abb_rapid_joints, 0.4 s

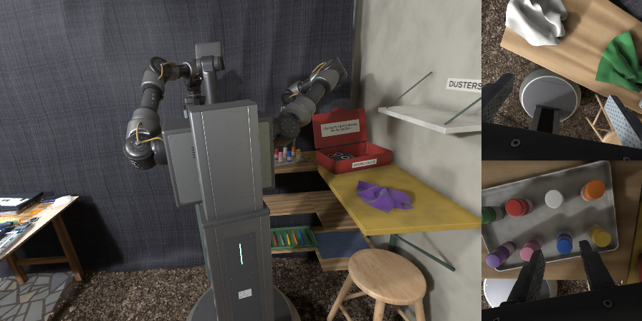R joints -32 127 22 120 -57 12 144, 449 -453 111, 14 -1 -99, -2 -100 1, 42. L joints 134 -8 -123 64 -77 56 156, 554 24 294, 0 0 -100, 0 -100 0, 110. Torso joints 596. Base. Camera -803 111 548, 91 -20 -36, -25 -97 -8
T_ROB_R: MoveAbsJ [-31.6,126.6,21.6,119.5,-56.7,12.3,143.9], vmax, fine, tool0;
T_ROB_R: g_MoveTo 42.3;
T_ROB_L: MoveAbsJ [134.5,-8.3,-122.9,64.2,-77.0,56.1,155.6], vmax, fine, tool0;
T_ROB_L: g_MoveTo 110.0;
Set_torso [595.8];
Set_base [0.0,0.0,0.0];

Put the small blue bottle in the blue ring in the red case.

T_ROB_R: MoveAbsJ [-32.4,126.0,21.3,119.8,-56.2,11.1,143.7], vmax, fine, tool0;
T_ROB_R: g_MoveTo 39.3;
T_ROB_L: MoveAbsJ [134.5,-8.3,-122.9,64.1,-77.0,56.1,155.6], vmax, fine, tool0;
Set_base [-0.1,0.0,0.0];
